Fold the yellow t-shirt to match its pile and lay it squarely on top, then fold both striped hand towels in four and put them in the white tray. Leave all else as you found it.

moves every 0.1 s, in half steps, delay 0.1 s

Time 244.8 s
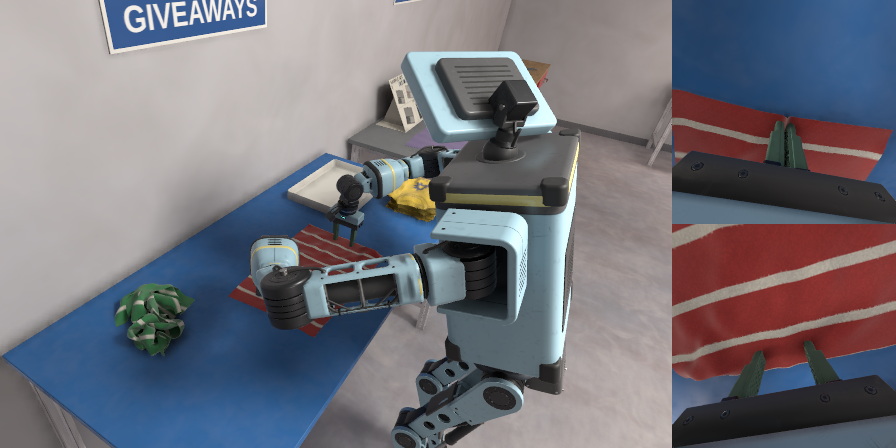C534 R525726556500600500413500550055e595653581 L474724470500600500413500550002e489643398

R500508500499500501490
hold
R499508501500500500505
hold
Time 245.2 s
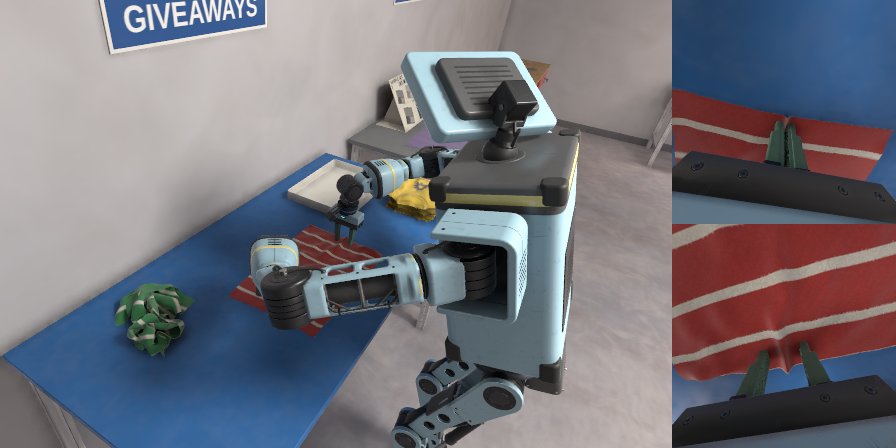C534 R525726556500600500413500550042e595653581 L474724470500600500413500550002e489643398

hold
hold
R500508500500500500494
hold
hold
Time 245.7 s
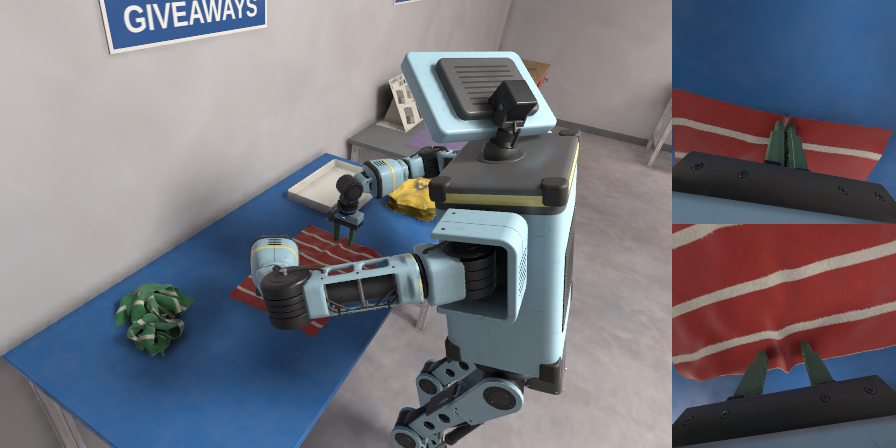C534 R524726556500600500413500550041e594653581 L474724470500600500413500550002e489643398

hold
R501506501500500500495
R501508501
hold
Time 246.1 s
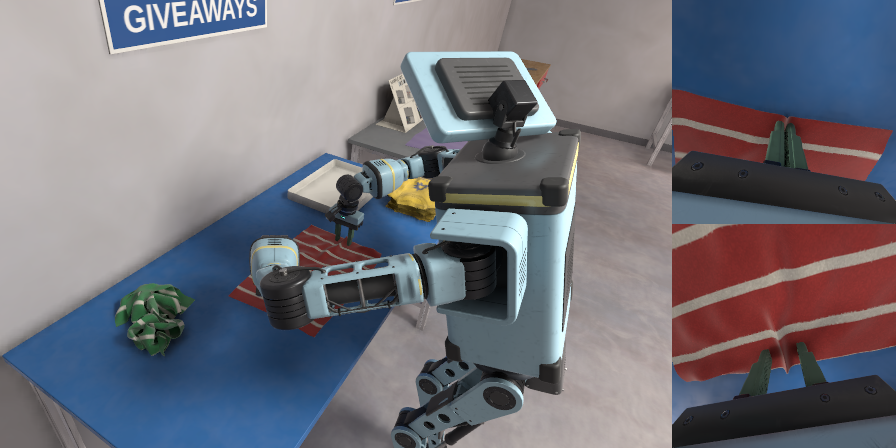C534 R524726556500600500413500550036e595653581 L474724470500600500413500550002e489643398

hold
R501508501500500500496
hold
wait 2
R500510500500500500495
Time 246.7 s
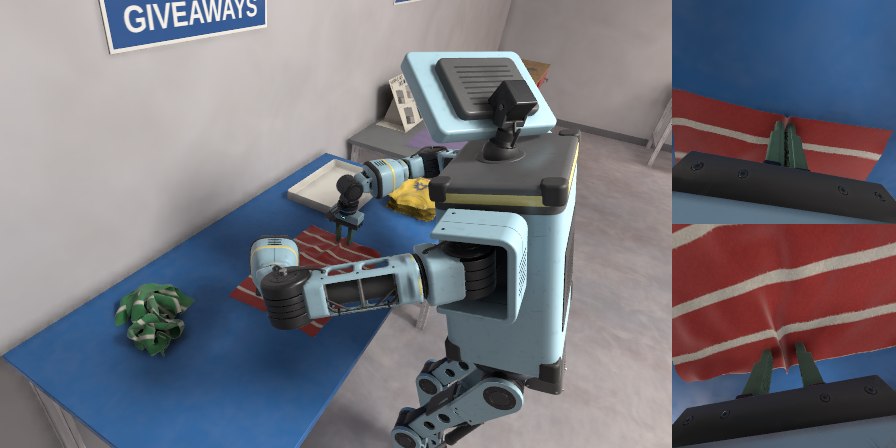C534 R524726556500600500413500550032e595653581 L474724470500600500413500550002e489643398

hold
R501508501
hold
R499508501500500500495
hold
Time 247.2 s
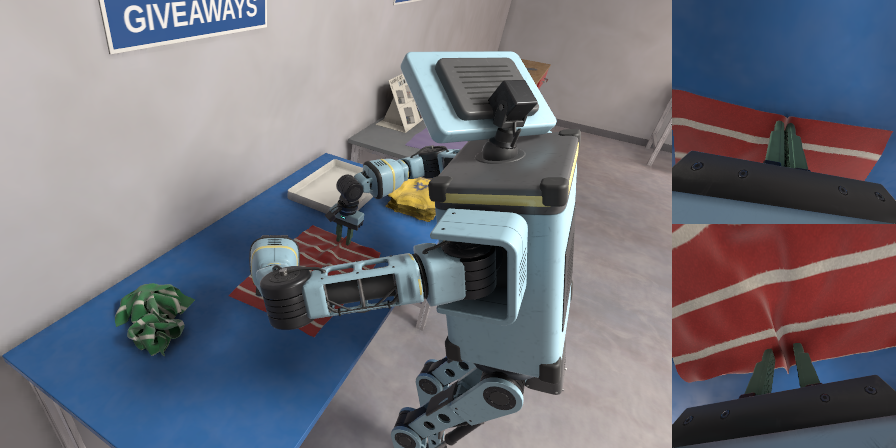C534 R524726556500600500413500550027e595653581 L474724470500600500413500550002e489643398

hold
hold
R501508501500500500495
hold
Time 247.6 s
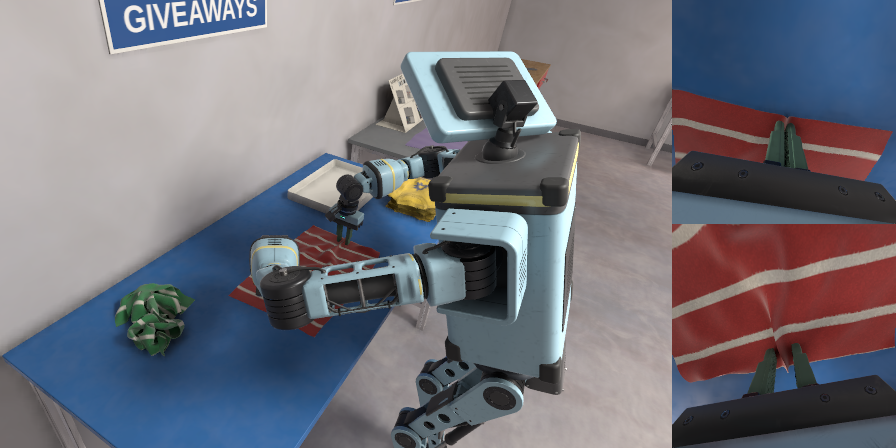C534 R524726556500600500413500550018e595653581 L474724470500600500413500550002e489643398

hold
hold
R501508501500500500495
hold
hold
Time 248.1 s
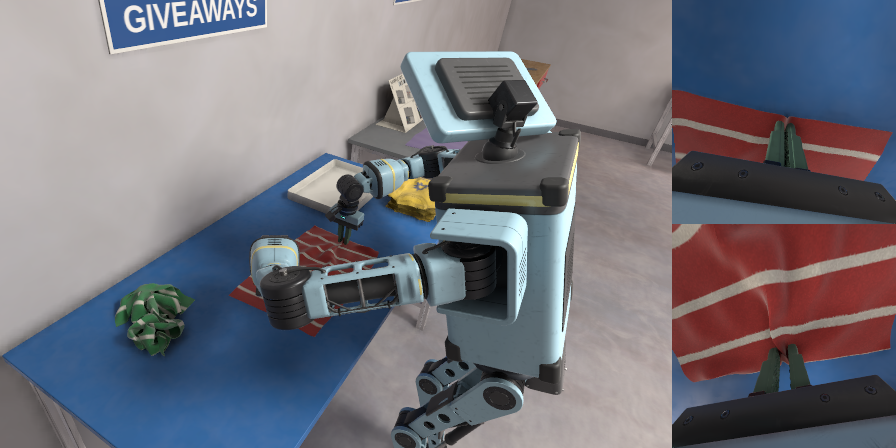C534 R524726556500600500413500550013e595653581 L474724470500600500413500550002e489643398

hold
R500510500500500500496
hold
R501508501
hold
R500508500500500500497
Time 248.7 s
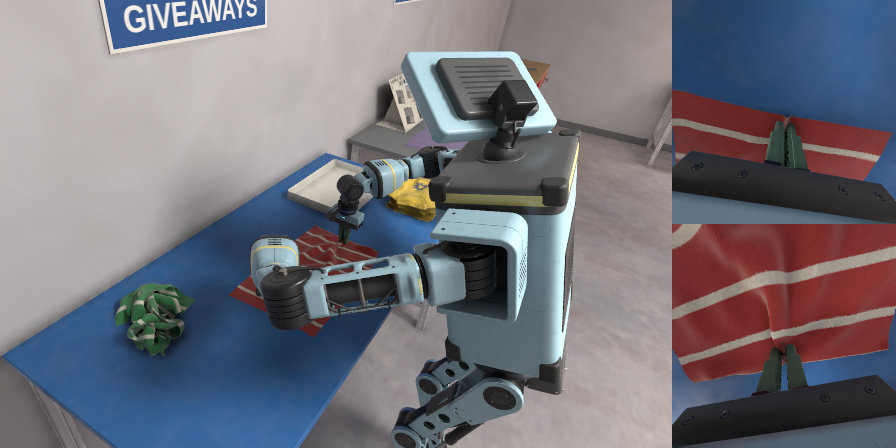C534 R524726556500600500413500549009e595653581 L474724470500600500413500550002e489643398

hold
R500508500499500499504
hold
R501508501500500500495
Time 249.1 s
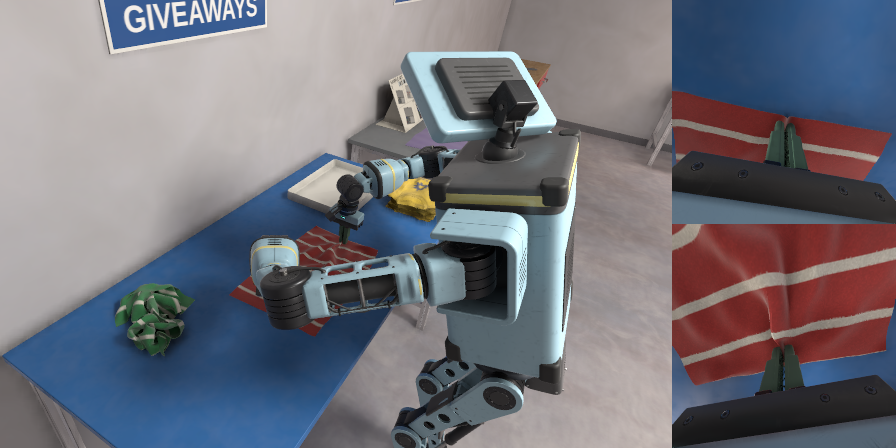C534 R524726556500600500413500550004e595653581 L474724470500600500413500550002e489643398

hold
hold
R501510501
hold
hold
R501508501
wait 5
R501504501 L499502499
R500496503 L499494499
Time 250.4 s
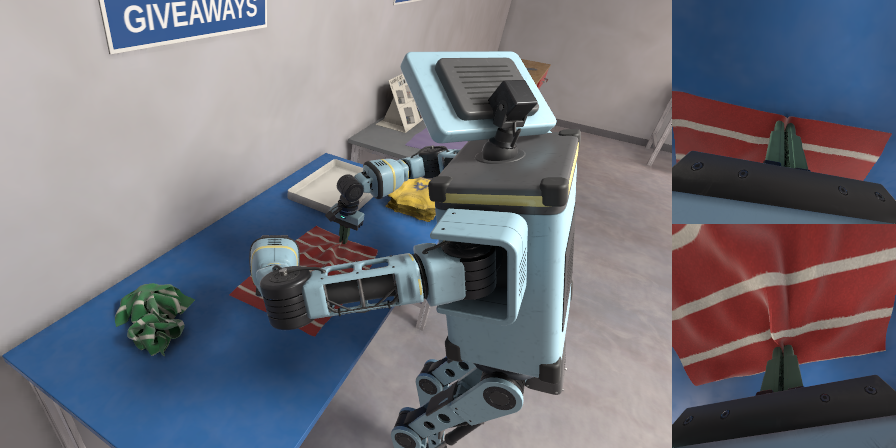C534 R524726556500600500413500550003e595653581 L474724470500600500413500550002e489643398

R499482504 L499480499
R499464504 L497464500
R497450506 L497450500
R498442509 L496442499
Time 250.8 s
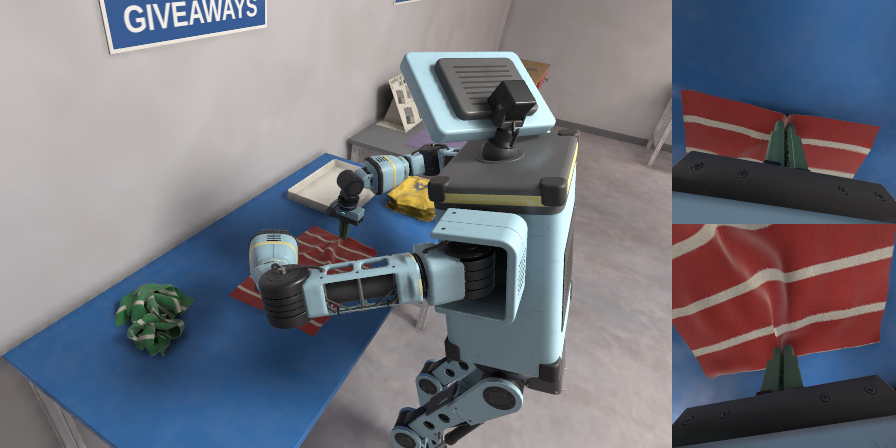C534 R524721557500600500413500550003e595651582 L474719470500600500413500550002e489642397

R493436507 L493436502
R492436506 L492436503
R488436508 L489436506
R486436509 L485438508e495466506
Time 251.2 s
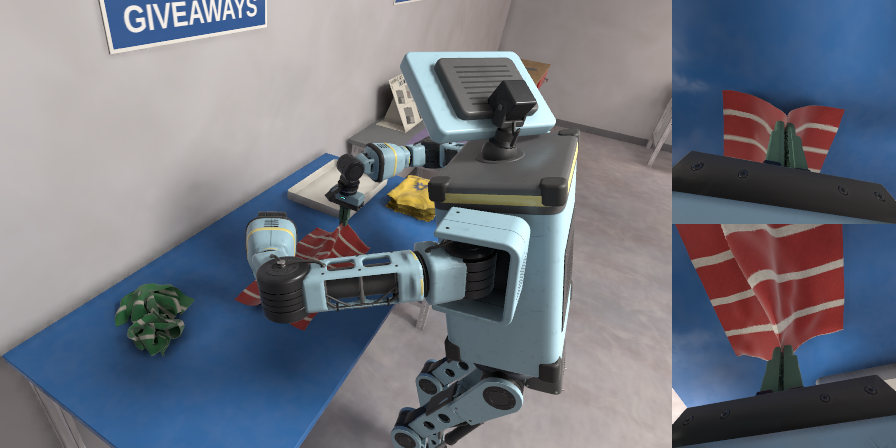C534 R522705559499600500413500550003e595644584 L472703470500600500413500550002e488634395

R484438509 L482438511
R481438510 L481438512
R479440511e480466498 L478440513
R475442513 L474442514
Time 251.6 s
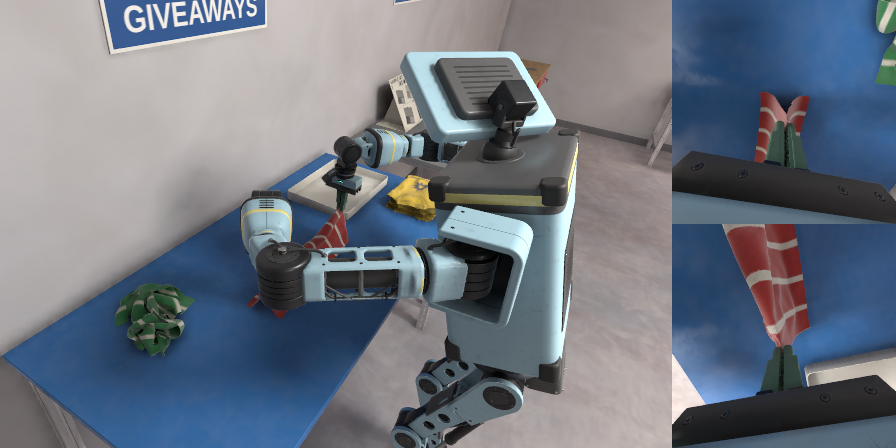C534 R519694560500600500413500550003e592640584 L469691473500600500413500550002e487629397

R473444516 L470446516
R471448517 L468448517
R471458517 L471458517
R475468513 L475468516
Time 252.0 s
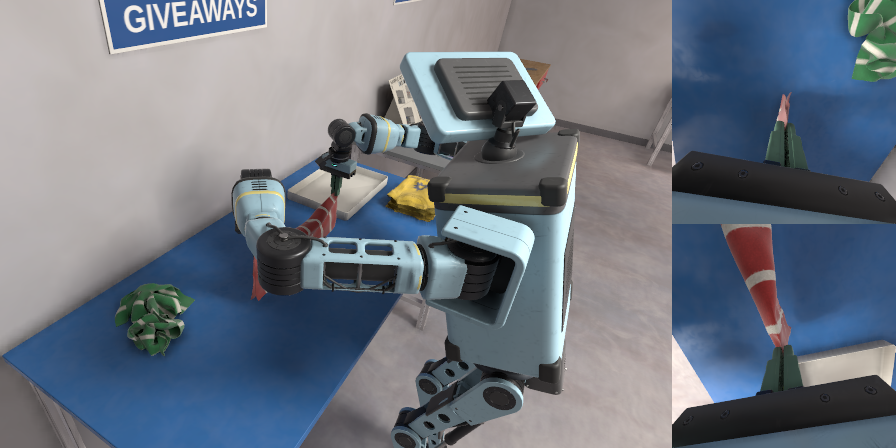C534 R512681564500600500413500550003e587632582 L462679476500600500413500550002e486623402

R482478508 L482480511
R489488506 L488486505
R495496503
L499498501500498500500
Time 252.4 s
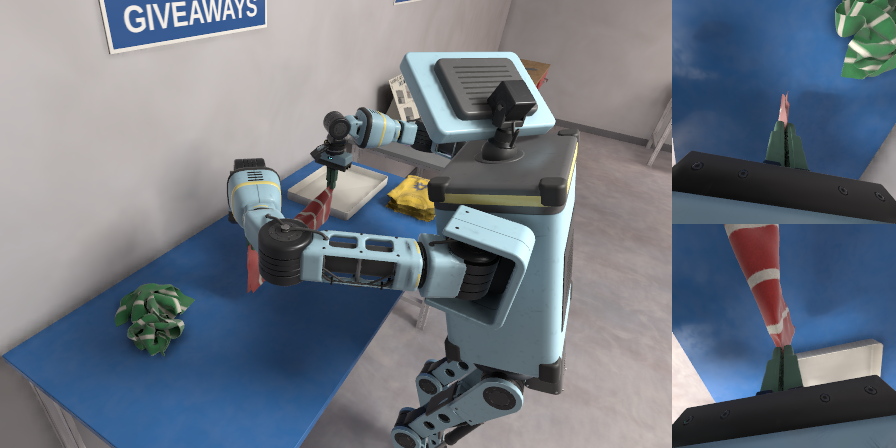C534 R509678566500600500413500550003e584630581 L459675478500600500413500550002e486622405

hold
L500502500
hold
R500500500
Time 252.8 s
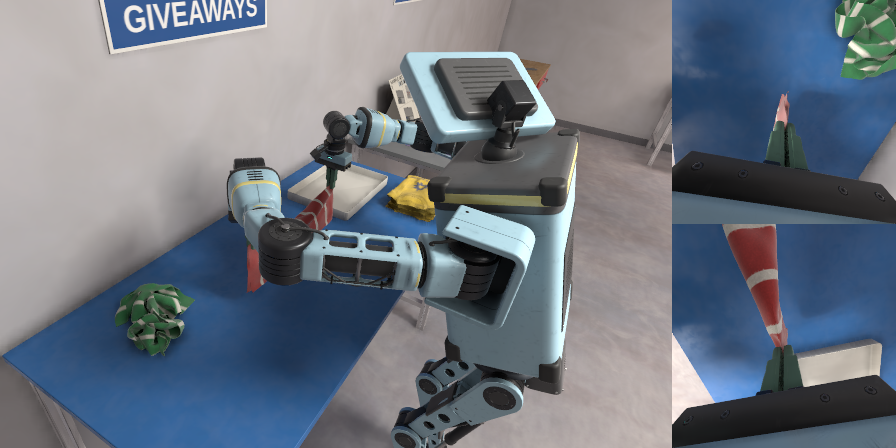C534 R509678566500600500413500550003e584630581 L459676478500600500413500549002e486622405

hold
hold
hold
hold
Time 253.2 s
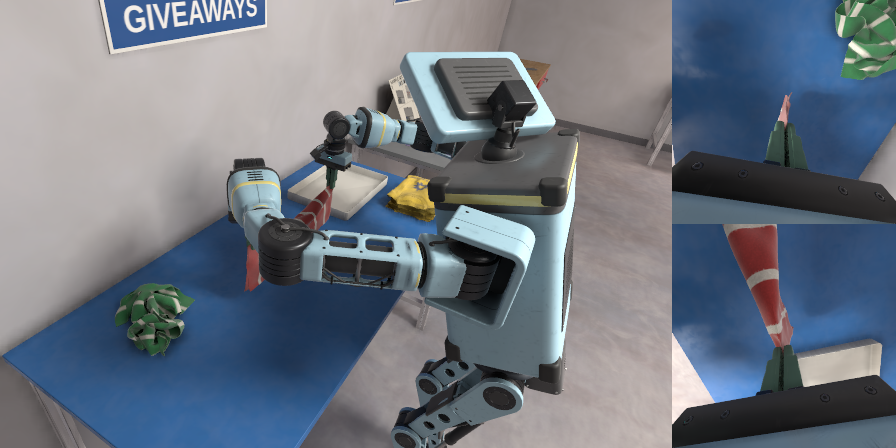C534 R509678566500600500413500550003e584630581 L459676478500600500413500549002e486622405

hold
hold
hold
hold
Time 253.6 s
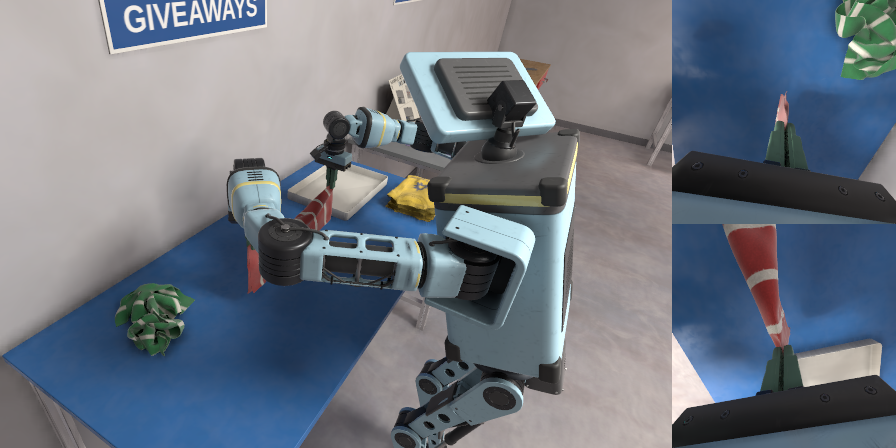C534 R509678566500600500413500550003e584630581 L459676478500600500413500549002e486622405

hold
hold
hold
hold
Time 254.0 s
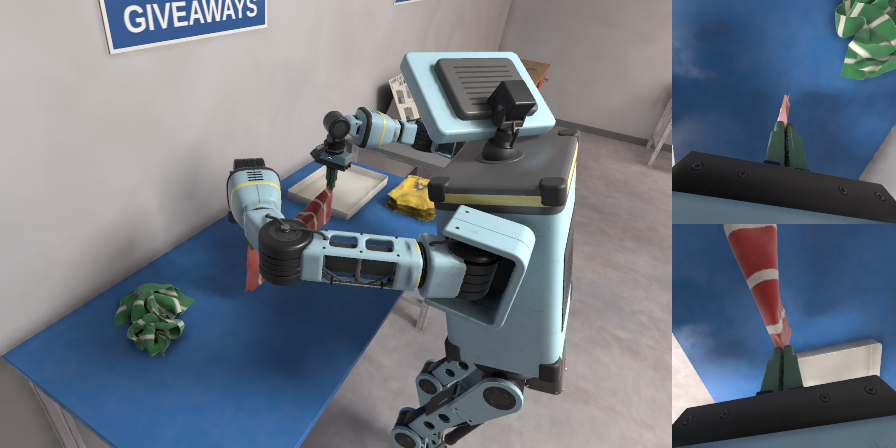C534 R509678566500600500413500550003e584630581 L459676478500600500413500549002e486622405

hold
hold
hold
hold
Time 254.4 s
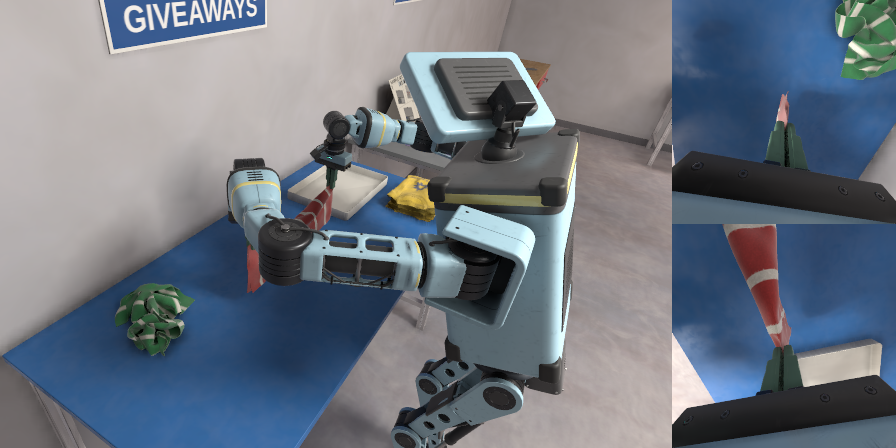C534 R509678566500600500413500550003e584630581 L459676478500600500413500549002e486622405

hold
hold
R504502498 L503504497
R508506497 L507510495
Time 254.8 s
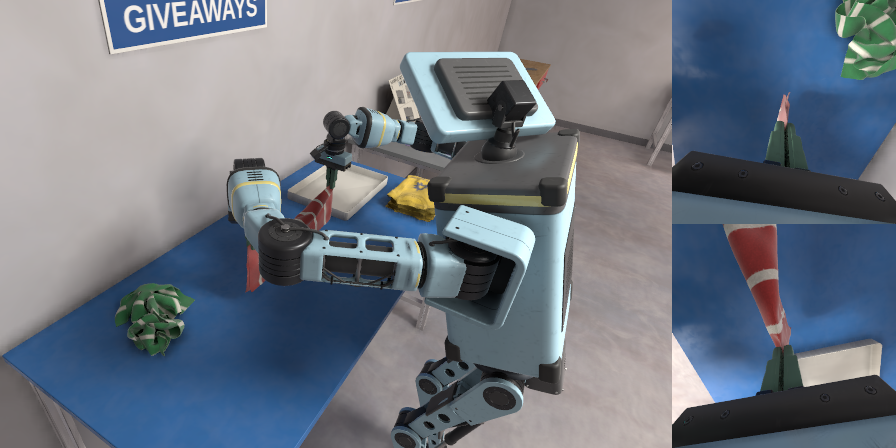C534 R509678566500600500413500550003e584631581 L459676478500600500413500549002e486622405

R514514494501500501500 L514516491500500503500e500500482
R518520489503500503500 L521522489502500504500e500502476
R527528484503500505500 L527530484503500505500
R536534481503500505500 L533540481503500505500
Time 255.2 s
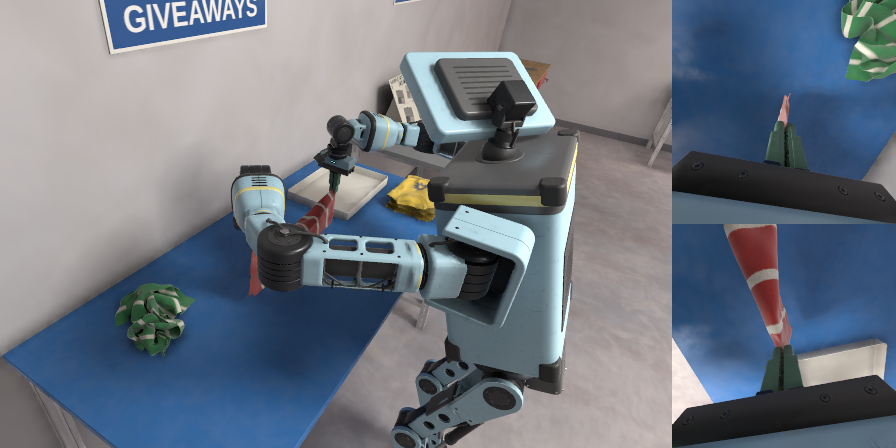C534 R513682563497600502413497550003e588633584 L463681475497600501413497549002e486623400

R537538480503500505500 L537542480505500507500
R537538480503500505500 L540540479505500507500
R537538480503500508500e536514516 L538540478505500507500
R537540480505500510500 L538540478505500507500
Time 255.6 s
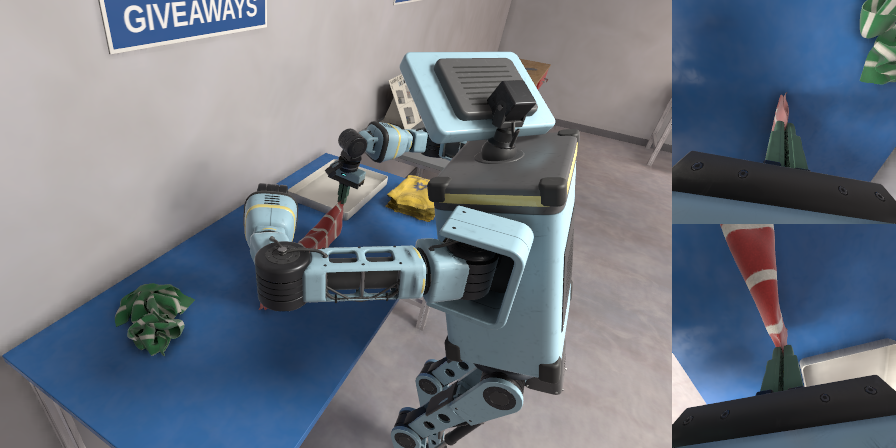C534 R520689559493600504414492550003e594637586 L470688471493600504413492549002e487627394

R537540480503500508500 L537538480505500507500
R537540480505500507500 L537538480505500507500
R537540480506500508500 L537540480505500510500
R537542480506500508500 L538540478505502510500e508512473
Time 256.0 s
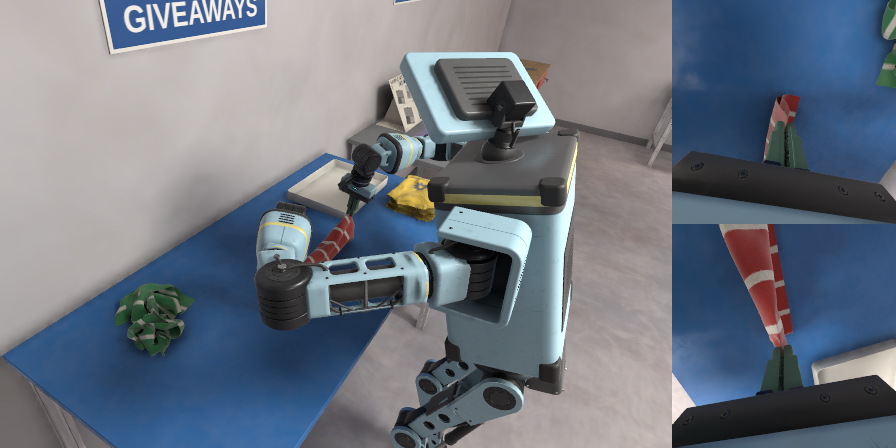C534 R528697555487599508414485549003e602641589 L478697467487599507414485549002e488631387

R536540478503500508500 L537540480505502510500
R534540480505500510500 L537540480505500507500
R537542480505500510500 L537542480505500507500
R536540481505500510500 L536538478505500510500
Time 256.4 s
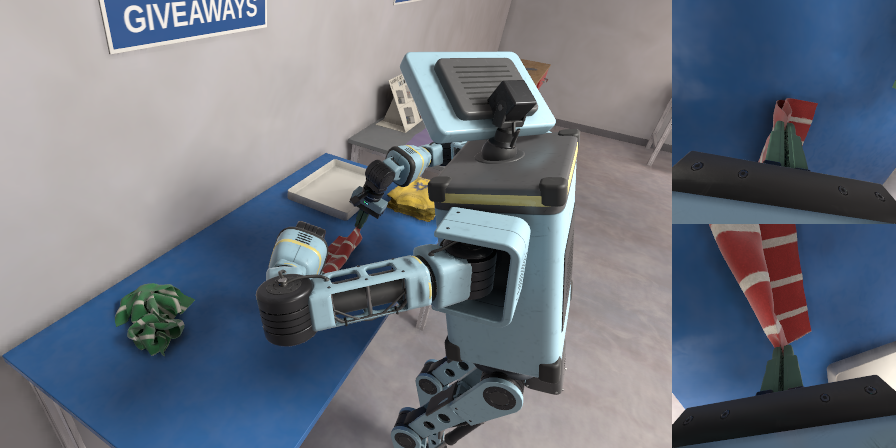C534 R536706550481597511415478548003e608645590 L486706462481598511415478548002e490634381

R537538480505500510500 L538538478505500510500
R538536478506500508500 L540536479505500510500
R538536478506500511500 L540534477506500511500
R540534477506500511500 L540534477506500511500
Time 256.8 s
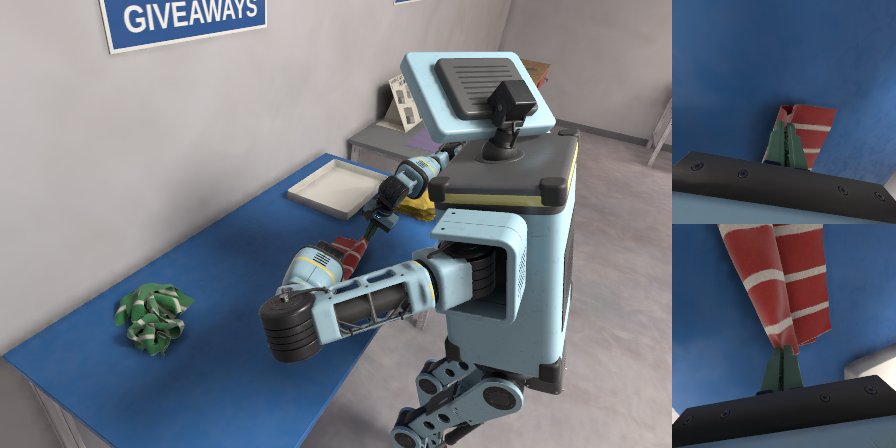C534 R544714546474595515417470547003e614650590 L494714458474595514417470548002e493639377

R543530476505500510500 L544530475508500509500
R543526476505500507500 L544526475506500508500
R538520478503500505500 L538518478e508514491
R533512481e511506499 L532510483e503506497
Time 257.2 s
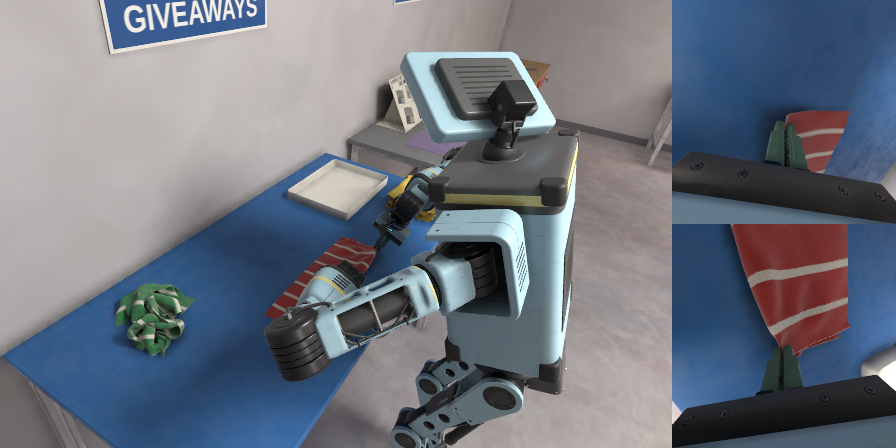C534 R553720540468593518419463546003e619655589 L503720452468593519419463546002e496645372

R523506489e506500500 L522504487
R512502492 L515504492
hold
R501500499
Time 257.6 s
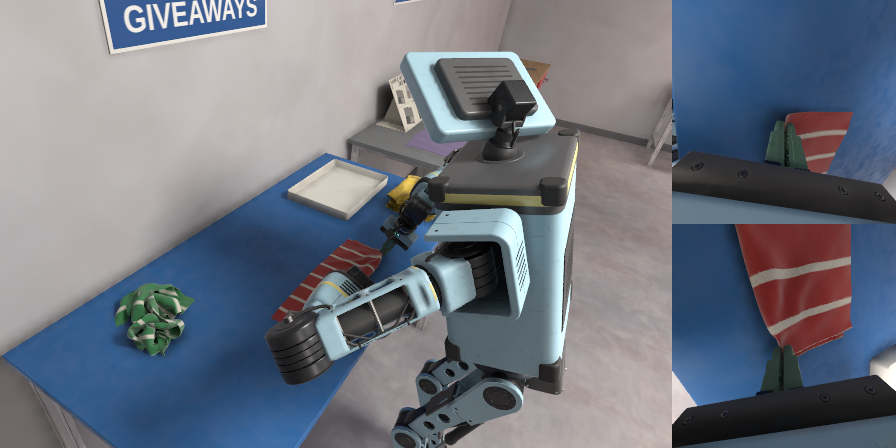C534 R558722538467593519420462546003e621656589 L508721450468593519419463546002e497646371

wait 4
L500498500
hold
hold
hold
